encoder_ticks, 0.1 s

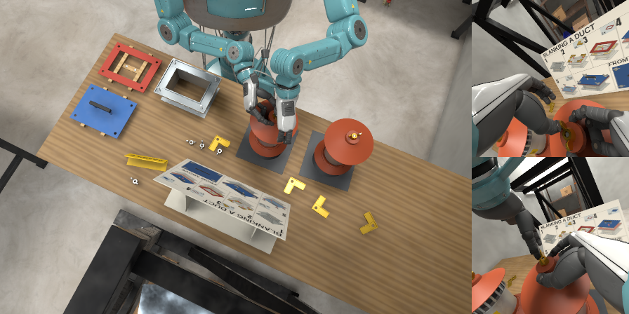R joints 31 -2 -53 96 -23 -56 117, 520 127 262, 44 79 -42, 88 -48 3, 23, tips 16 20 124, 16 72 125, 6 45 63. L joints 63 22 -51 94 27 -97 56, 572 143 285, 0 0 -100, -98 -19 0, 44, tips 10 -16 124, 24 -75 126, 7 -75 125. Torso joints 404. Base. Camera 940 11 1251, -28 0 -96, -2 100 1
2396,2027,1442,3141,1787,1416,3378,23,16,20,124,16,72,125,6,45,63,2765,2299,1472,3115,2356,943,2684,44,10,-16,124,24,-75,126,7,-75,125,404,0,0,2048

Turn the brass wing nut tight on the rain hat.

2394,2028,1440,3138,1787,1417,3377,8,12,37,121,17,56,122,6,45,63,2768,2274,1462,3113,2343,932,2700,39,13,-21,124,24,-75,126,7,-75,125,403,0,0,2048
